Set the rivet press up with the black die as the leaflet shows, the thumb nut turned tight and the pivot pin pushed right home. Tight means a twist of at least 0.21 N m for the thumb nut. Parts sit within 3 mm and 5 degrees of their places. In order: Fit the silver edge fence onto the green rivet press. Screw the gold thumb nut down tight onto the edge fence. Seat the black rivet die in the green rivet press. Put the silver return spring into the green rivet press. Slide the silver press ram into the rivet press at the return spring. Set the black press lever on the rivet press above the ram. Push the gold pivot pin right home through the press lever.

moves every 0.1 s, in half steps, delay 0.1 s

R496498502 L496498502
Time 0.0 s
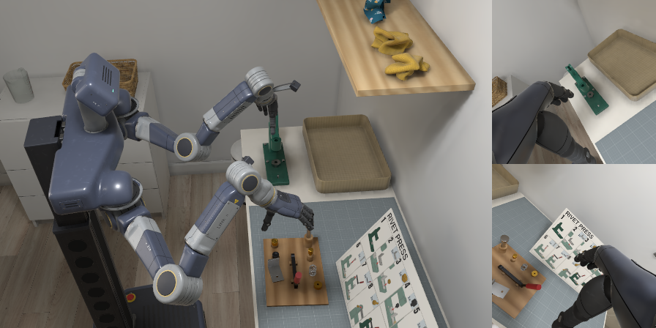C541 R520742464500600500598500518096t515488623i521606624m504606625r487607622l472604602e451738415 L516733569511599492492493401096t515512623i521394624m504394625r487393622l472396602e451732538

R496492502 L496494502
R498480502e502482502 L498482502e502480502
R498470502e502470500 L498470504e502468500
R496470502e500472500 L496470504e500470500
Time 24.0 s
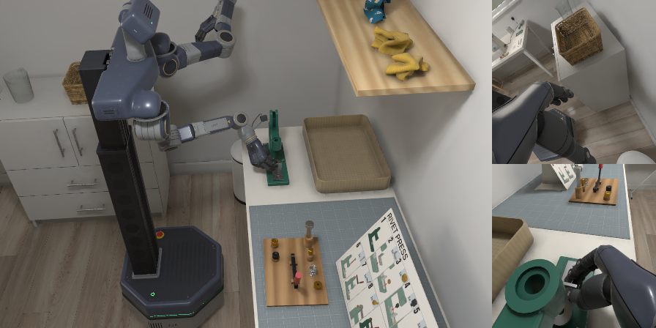C541 R520826622562578510501511401004t514536624i523555625m507556626r490542556l478542551e415783616 L449767792505599513597493521096t515512623i521394624m504394625r487393622l472396602e470734715

Rt500496500i500504500m500504500
R498500498t500489500i500512500m500513500r500500503l501498502
Rt501485501i500517501m500516500r500499504l500499503
Rr500498507l501498506
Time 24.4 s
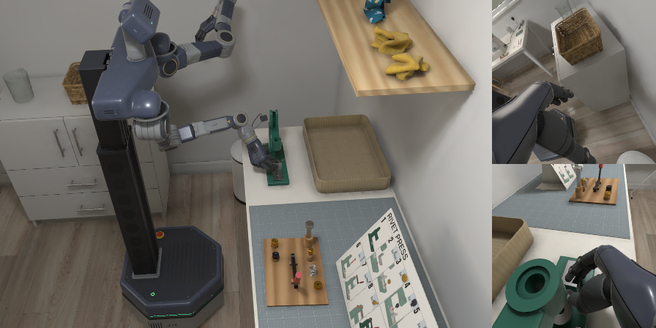C541 R520826622562578510502511401021t514529624i524563625m506565626r490542558l478541552e415783616 L449767792505599513597493521096t515512623i521394624m504394625r487393622l472396602e470734715

Rr500500504
Rr500501503l500500503
Rr500500502l500500502
Rl500500502
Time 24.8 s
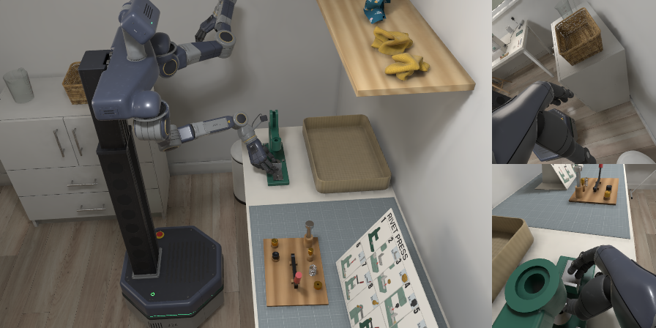C541 R520826622562578510501511401040t515519625i524574626m506574625r490541564l478539558e415783616 L449767792505599513597493521096t515512623i521394624m504394625r487393622l472396602e470734715

hold
R496496498r500499501
R492486498
R488472497r500499501
R482458497r500500501
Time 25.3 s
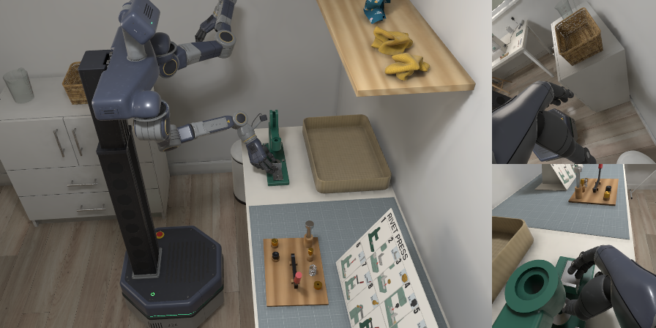C541 R519824622562578510502511401040t515519625i524574626m506574625r490540565l478539559e414783616 L449767792505599513597493521096t515512623i521394624m504394625r487393622l472396602e470734715

R477450491498498500500
R474460462492494498500
R474474432486490493500
R475480410483488491500
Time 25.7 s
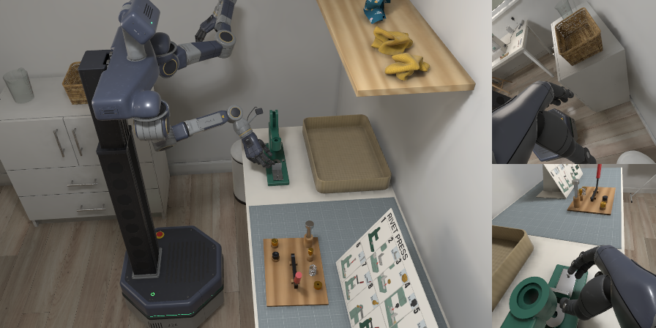C541 R515816617563577509505507400040t515519625i524574626m506574625r490540566l478539559e406786612 L449767792505599513597493521096t515512623i521394624m504394625r487393622l472396602e470734715

R476484396483486489500e461556409
R481486391481482491500e470558392
R487484391480482495500e481550387
R494482395482482499500
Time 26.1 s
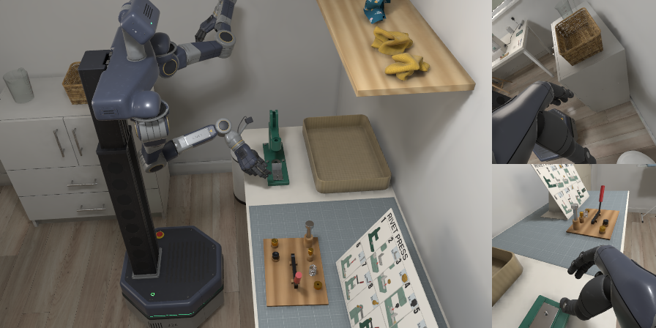C541 R510812594567574506517492402040t515519625i524574626m506574625r490540566l478539559e399798589 L449767792505599513597493521096t515512623i521394624m504394625r487393622l472396602e470734715

R504478400484480503500e493520423
R514472403485478509500e498508462
R522468401487476515500
R532468410489476519500
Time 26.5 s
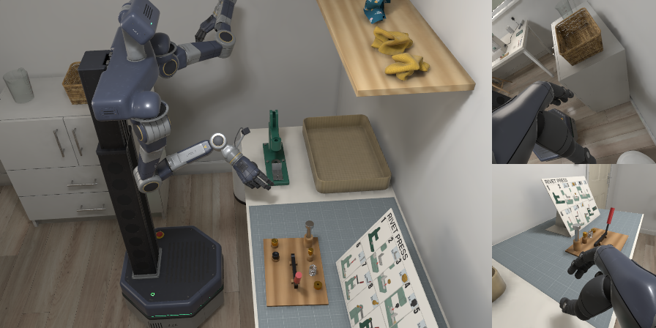C541 R513807573563577508534483407040t515519625i524574626m506574625r490540566l478539559e400801576 L449767792505599513597493521096t515512623i521394624m504394625r487393622l472396602e470734715

R535472422491478521500
R536476428492480526500e605504354
R545476425492480530500e615482353
R553472421494480530500e616462371
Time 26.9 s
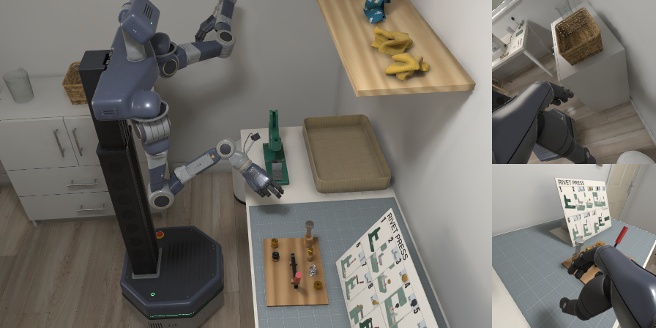C541 R521801556547588512552484416040t515519625i524574626m506574625r490540566l478539559e422802548 L449767792505599513597493521096t515512623i521394624m504394625r487393622l472396602e470734715

R555474411494484530500e601448392
R554478407494486528500e583442413
R550486403494490526500e564444432
R544494400495494522500e547448445
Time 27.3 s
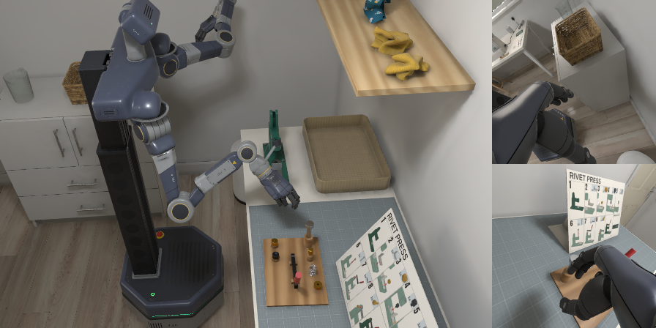C541 R532797536524596512564493423040t515519625i524574626m506574625r490540566l478539559e441790528 L449767792505599513597493521096t515512623i521394624m504394625r487393622l472396602e469734715

R538502398493496518500e535454454
R534508394493498514500
R532514394493500512500
R530520396493500510500
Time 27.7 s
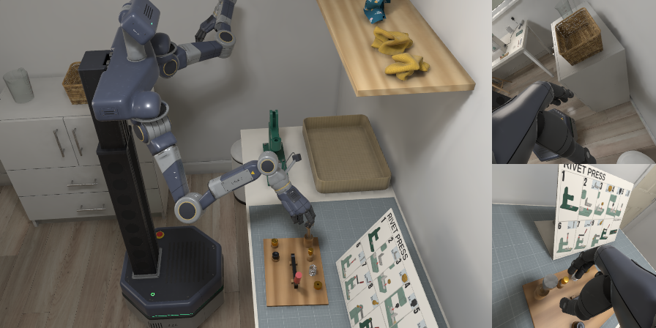C541 R541798513510599508566499425040t515519625i524574626m506574625r490540566l478539559e447781520 L449767792505599513597493521096t515512623i521394624m504394625r487393622l472396602e469734715

R528526398494502508500
R524536401494502508500e519466479
R522548405494502506500
R517558413494504506500
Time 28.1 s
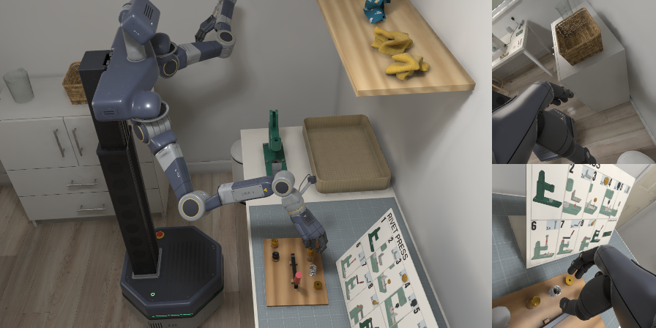C541 R547804491503600504566501425040t515519625i524574626m506574625r490540566l478539559e452773515 L449767792505599513597493521096t515512623i521394624m504394625r487393622l472396602e469734715

R512566437494502504500
R507564456
R501554478496500500500
R498536492
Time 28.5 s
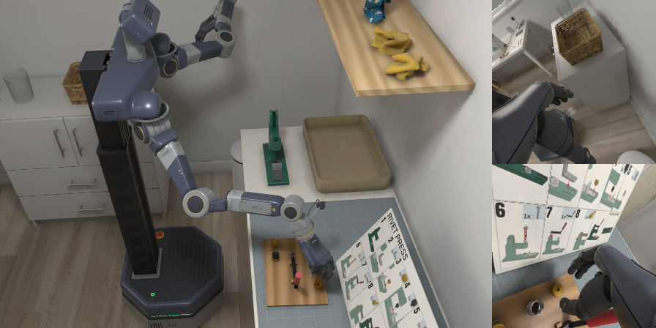C541 R550817478500600501565501424040t515519625i524574626m506574625r490540566l478539559e455772516 L449767792505599513597493521096t515512623i521394624m504394625r487393622l472396602e469734715

R498518500
R498506500
hold
hold
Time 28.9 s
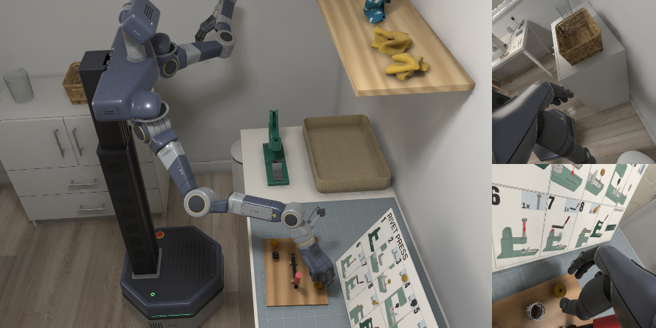C541 R550821478500600500565500424040t515519625i524574626m506574625r490540566l478539559e455772517 L449767792505599513597493521096t515512623i521394624m504394625r487393622l472396602e469734715

hold
hold
R496498502
hold
hold
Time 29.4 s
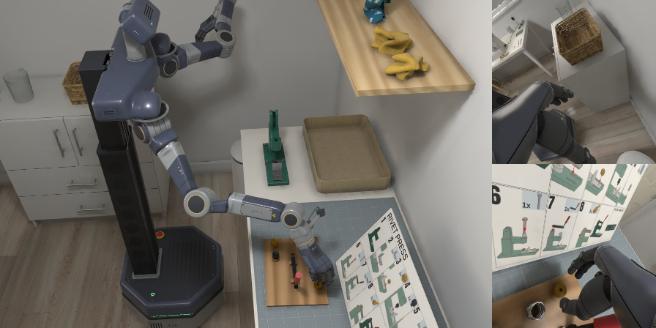C541 R549821478500600500565500424040t515519625i524574626m506574625r490540566l478539559e455773517 L449767792505599513597493521096t515512623i521394624m504394625r487393622l472396602e470734715

R498500500
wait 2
R498512500
R496530498
R496536498
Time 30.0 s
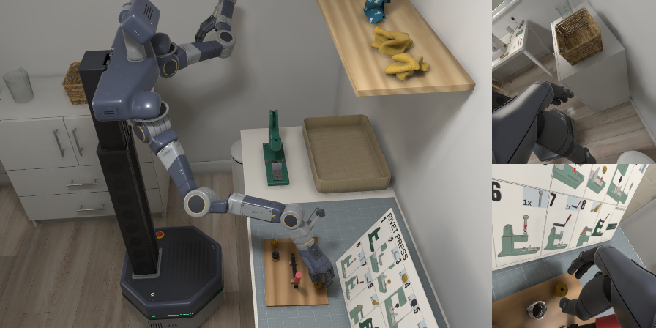C541 R549824478500600500565500424040t515519625i524574626m506574625r490540566l478539559e455773518 L449767792505599513597493521096t515512623i521394624m504394625r487393622l472396602e469734715

R498532500500502500500
R498530500
R498528500
R498516500
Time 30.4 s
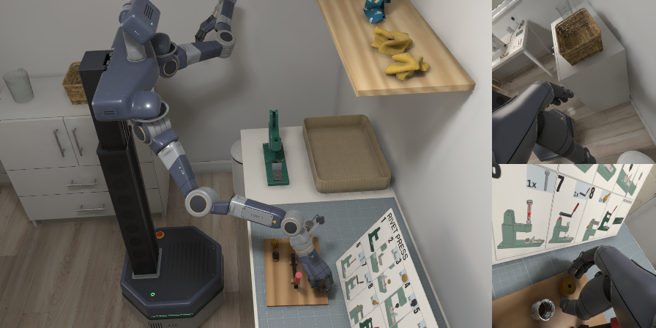C541 R549831478499600500565501424040t515519625i524574626m506574625r490540566l478539559e456774519 L449767792505599513597493521096t515512623i521394624m504394625r487393622l472396602e470734715

R498504500
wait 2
Rt500504500i500497500m500497500
Rt500506500i500494500m500495500
Rt500506500m500495500
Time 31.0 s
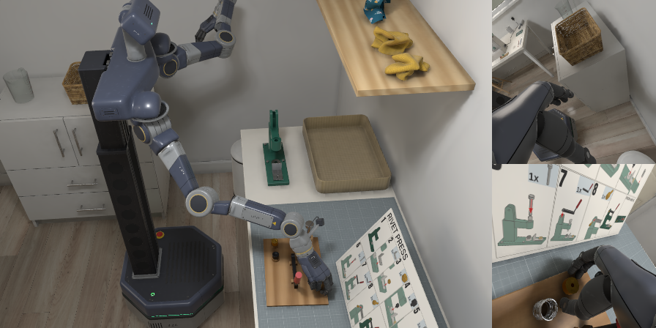C541 R549832478500600500565500424037t515521625i524572626m506573625r490540566l478539559e456774519 L449767792505599513597493521096t515512623i521394624m504394625r487393622l472396602e469734715

Rt500506500i500494500m500495500
Rt500506500i500494500m500495500
Rt500506500i500494500m500495500
Rt500505500i500494500m500495500
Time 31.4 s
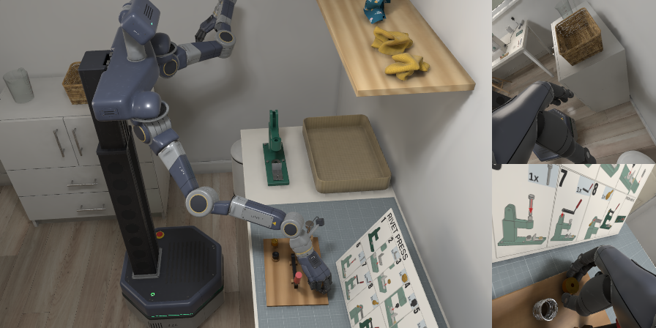C541 R549832478500600500565500424023t515528625i524565626m506566625r490540566l478539559e456774519 L449767792505599513597493521096t515512623i521394624m504394625r487393622l472396602e469734715

Rt500504499i499497499m500498499
Rt500511497i499495498m500496498r500500498l500500499
Rt501518494i498492497m499493497r500500497l501500497
Rt502520493i498490497m499491497r500500497
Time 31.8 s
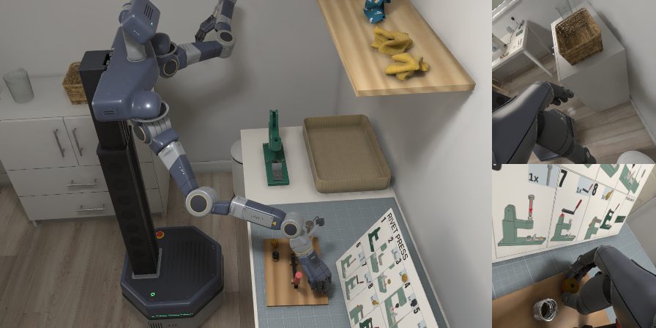C541 R549832478500600500565500424020t515529625i524563626m506565625r490540565l478539559e456774519 L449767792505599513597493521096t515512623i521394624m504394625r487393622l472396602e469734715

Rt502520493i498489497m500490496r500500497l501501497
Rt502519494m500490496r500500497
Rr500500497l500500498
Rr500500497l500500498
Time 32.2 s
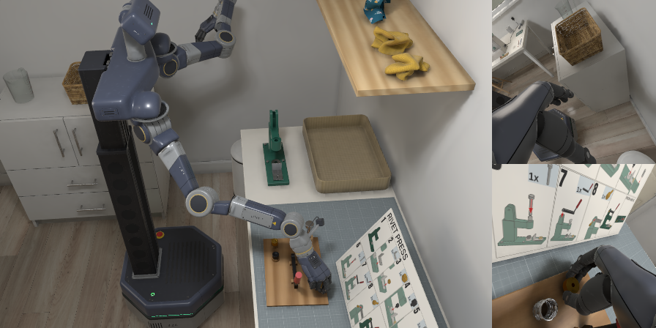C541 R549832478500600500565500424019t515530624i524563626m506565625r490540561l479540555e456774519 L449767792505599513597493521096t515512623i521394624m504394625r487393622l472396602e470734715

hold
R498480502500498500500r500501497l500501498
R502458504502496500500
R511442521506490504500e513476489
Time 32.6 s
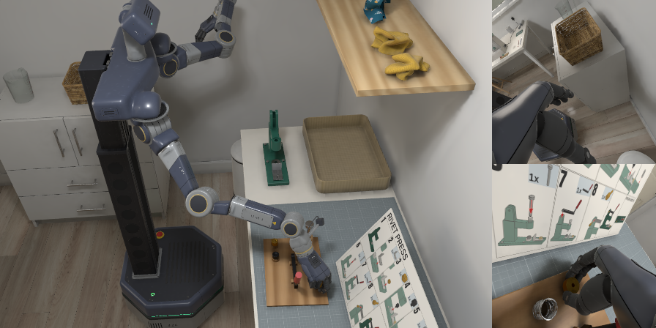C541 R549829478500600500565501424019t515530624i524563626m506565625r490541558l479541553e456774519 L449767792505599513597493521096t515512623i521394624m504394625r487393622l472396602e470734715

R521436543511484509500r499501499l500501498e529464492
R530434562517478511500
R536436574521476511500
R535442580523474511500r500502499
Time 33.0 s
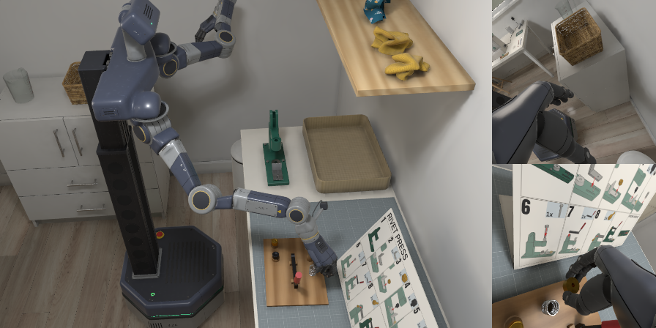C541 R555816489492599510574512434019t515530624i524563626m506565625r490542557l478542551e463766518 L449767792505599513597493521096t515512623i521394624m504394625r487393622l472396602e470734715

R531448586523472509500
R525454590524470507500
R521460591522470503500
R512472595520470499500
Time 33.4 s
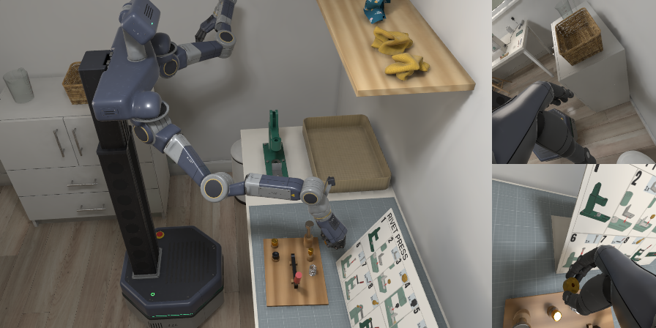C541 R561805509482595524585527455019t515530624i524563626m506565625r490543556l478542550e472758523 L449767792505599513597493521096t515512623i521394624m504394625r487393622l472396602e470734715

R504482596520470495500
R492494598519470491500e491530511
R484502597517470485500e477546509
R474512595515470483500e467560512
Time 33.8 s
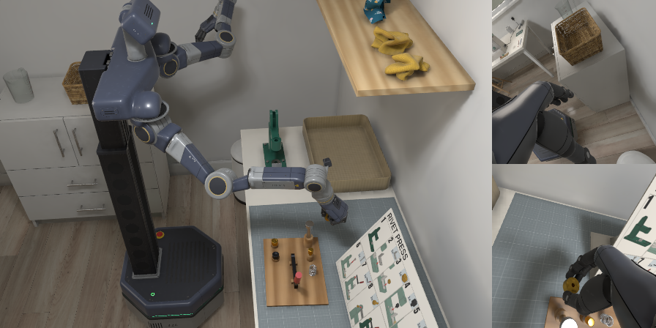C541 R562802531480592532594527480018t515530624i524563626m506565625r490543556l478542550e470765526 L449767792505599513597493521096t515512623i521394624m504394625r487393622l472396602e469734715

R468518596513472481500e461566518
R462522596511474479500
R458526594507474478500
R452528593503474480500
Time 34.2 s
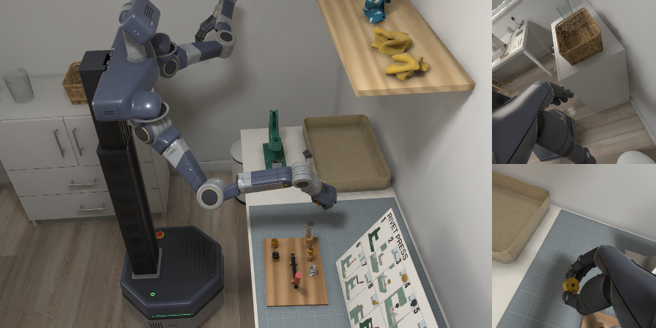C541 R555807553487592537599513503018t515530624i524563626m506565625r490543556l478542550e460780531 L449767792505599513597493521096t515512623i521394624m504394625r487393622l472396602e469734715

R450528593499476480500
R448528593495478484500
R446526593491478485500
R446522595487478487500e466528524
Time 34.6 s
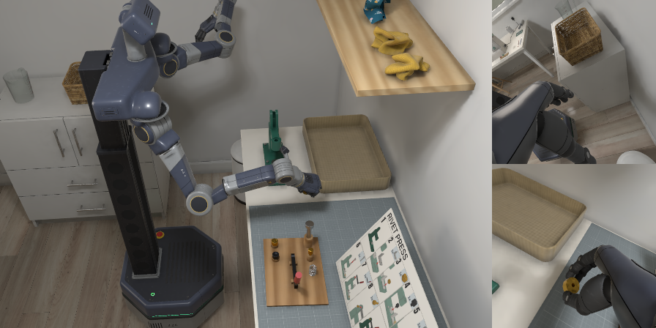C541 R545813573494594532598500520018t515530624i524563626m506565625r490543556l478542550e449791538 L449767792505599513597493521096t515512623i521394624m504394625r487393622l472396602e469734715

R446520595485480489500
R446518593481482491500
R444518593478482493500
R449518587476484495500
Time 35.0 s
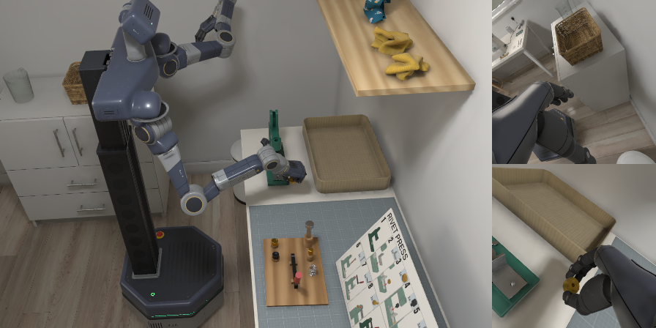C541 R533818594498598518593496535018t515530624i524563626m506565625r490543556l478542550e444796544 L449767792505599513597493521096t515512623i521394624m504394625r487393622l472396602e470734715

R453516579476486497500
R462516560480488497500
R474518540486490499500
R487512521494494500500
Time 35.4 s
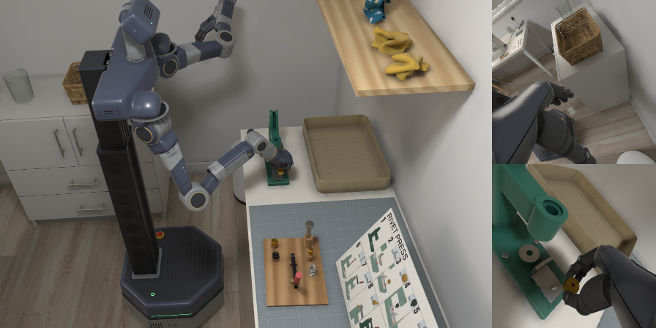C541 R524822609500600502589500545019t515530624i524563626m506565625r490543556l478542550e445796548 L449767792505599513597493521096t515512623i521394624m504394625r487393622l472396602e470734715

hold
hold
R496498496500500500500
hold
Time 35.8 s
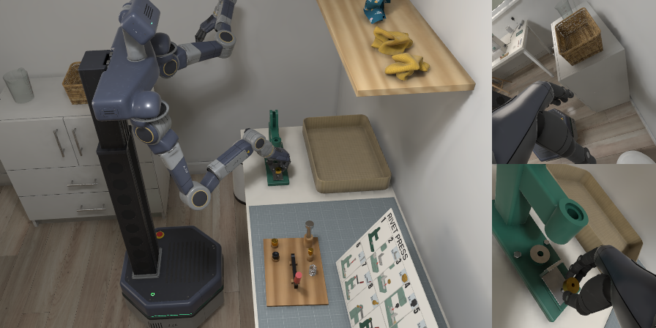C541 R523823611500600500588500547019t515530624i524563626m506565625r490543556l478542550e445796549 L449767792505599513597493521096t515512623i521394624m504394625r487393622l472396602e470734715

R498500498
R498506498
R498510496
R498510496
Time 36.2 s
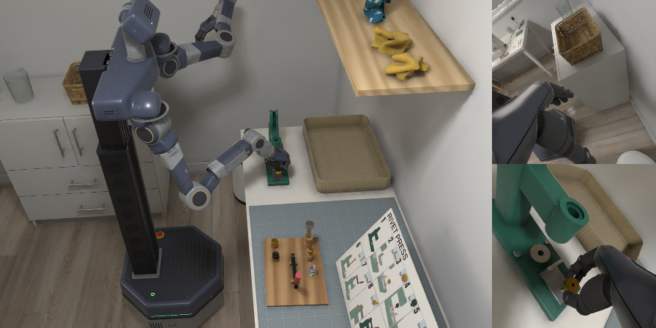C541 R523824611500600500588501547019t515530624i524563626m506565625r490543556l478542550e445797549 L449767792505599513597493521096t515512623i521394624m504394625r487393622l472396602e470734715

R498508496
R498510496
R498510498e502498496
R498510498
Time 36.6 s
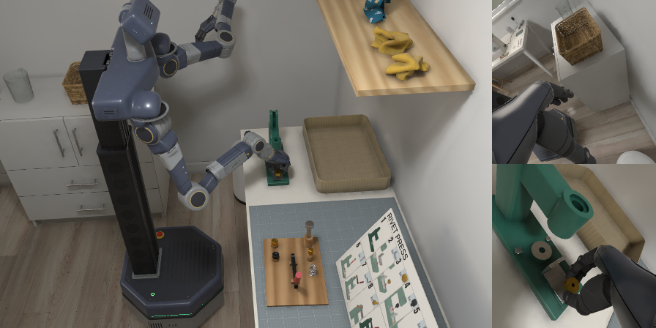C541 R523827611500600500588500547018t515530624i524563626m506565625r490543556l478542550e444797548 L449767792505599513597493521096t515512623i521394624m504394625r487393622l472396602e470734715

R498508498
R496506500
hold
hold
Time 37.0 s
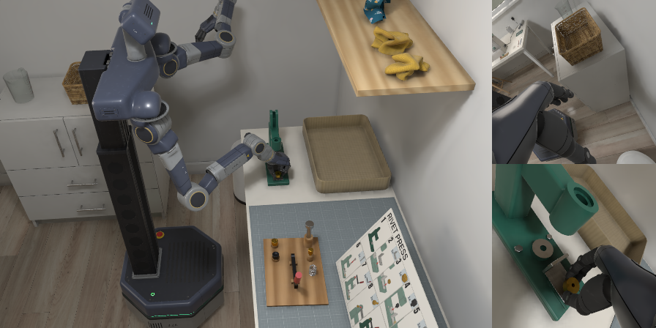C541 R523828611500600500588500547018t515530624i524563626m506565625r490543556l478542550e443797548 L449767792505599513597493521096t515512623i521394624m504394625r487393622l472396602e470734715

Rt502511497i499493498m500494498
Rt500502500i500499500m500499500
Rt500499500i500501500m500501500
Rt500498500i500503500m500502500
Rt500497500i500503500m500503500
R498500498t500494500i500507500m500506500r500499501l500499501
Rt500494500m500507500r500500503l501497503
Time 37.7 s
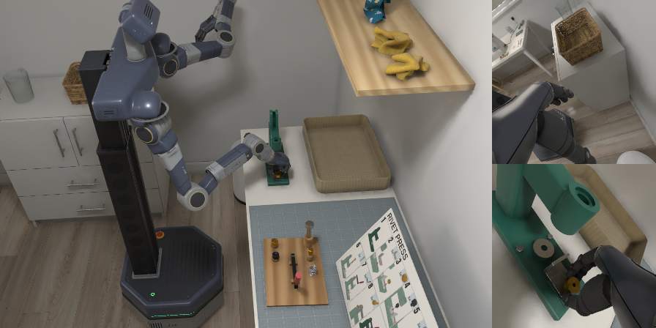C541 R523828611500600500588500547026t515527625i524567626m506569626r490543556l478542550e443797548 L449767792505599513597493521096t515512623i521394624m504394625r487393622l472396602e470734715

Rm500503500r500499505l500499504
Rm500499500r500497505l500499503
Rr500498505l500499505
Rr500499504l501499504
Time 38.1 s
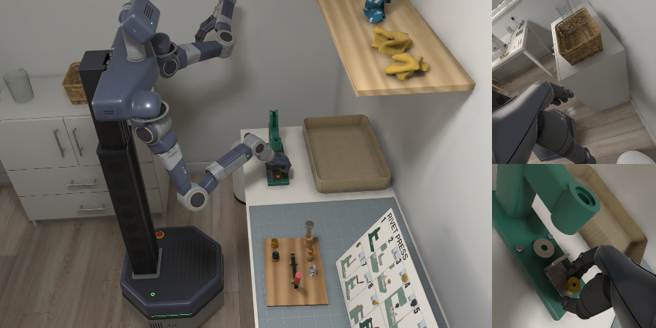C541 R523828611500600500588500547035t515522625i524572626m506572626r490541561l478540555e443797548 L449767792505599513597493521096t515512623i521394624m504394625r487393622l472396602e470734715

Rl501500504
R498498504r500500502
R493496518
R487496521r500500501
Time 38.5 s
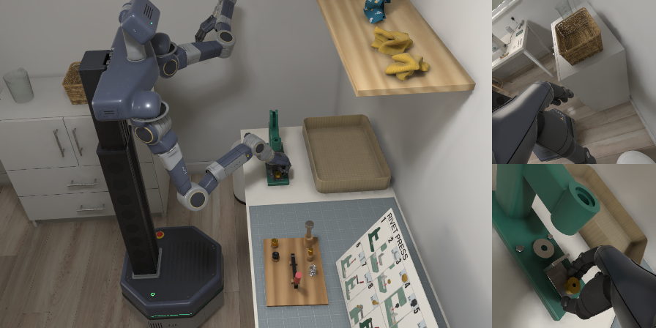C541 R523828612500600500588500547035t515522625i524572626m506572626r490540565l479539559e444797549 L449767792505599513597493521096t515512623i521394624m504394625r487393622l472396602e470734715

R473496508
R472498492500500498500
R489500479i500499499
R506500468
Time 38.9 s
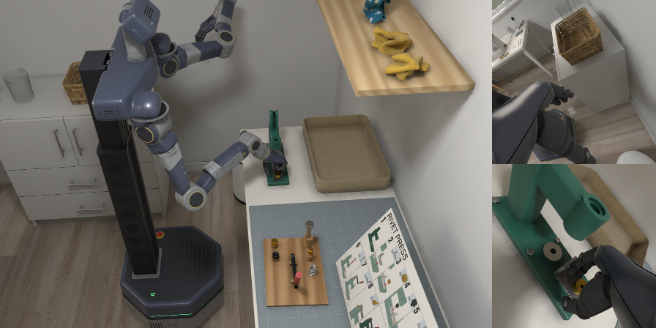C541 R519828613501600500588500547036t515522625i524572626m506575626r490540566l479539559e440799549 L449767792505599513597493521096t515512623i521394624m504394625r487393622l472396602e470734715

R514500463m499495499 L498498496
R515502459m499492498
R511502457i499499500m499490497
R516502465m500491498
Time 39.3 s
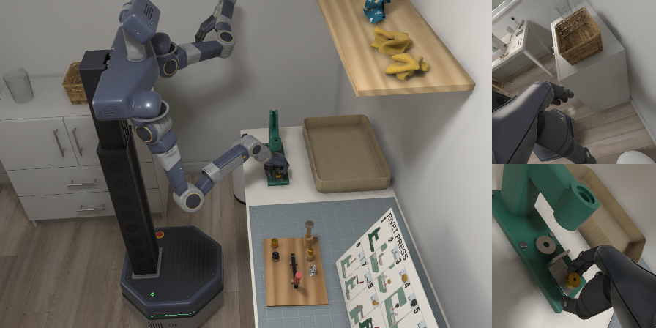C541 R522828607501600500588499547039t515522625i526578626m506573626r490540566l479539559e439799548 L449767792505599513597493521096t515512623i521394624m504394625r487393622l472396602e470734715

R534500496i497490500m500498500
R541498523i498491499m500502501
R520498531i500497500m500503501
R496500532i501501500
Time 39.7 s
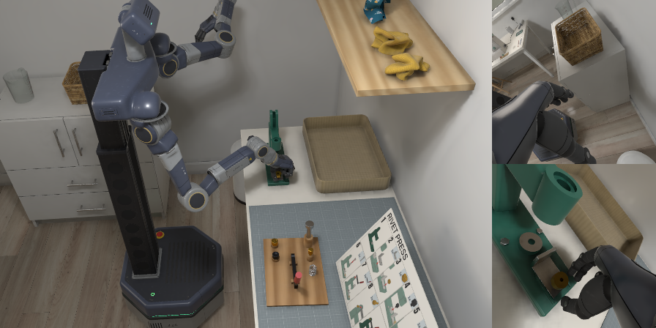C541 R528828608500600500588500547033t515522625i523569625m506570625r490540566l479539559e447796548 L449767791505599513597493521096t515512623i521394624m504394625r487393622l472396602e470734715

R486498529m500501500
R486498533t504503500e514494505
R492498536t506506500i500501500
R486498525t507510499
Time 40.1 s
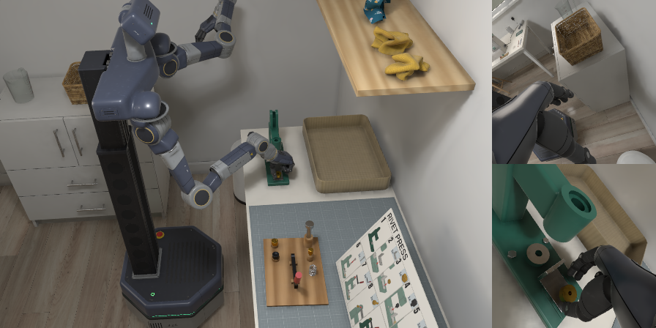C541 R526828614500600499588500547041t511514625i524571626m506571625r490540566l479539559e449795549 L449767791505599513597493521096t515512623i521394624m504394625r487393622l472396602e470734715

R460500496500500500500t505512498
R448500471t502506499
R468498466t499499500
R498498468t498497501
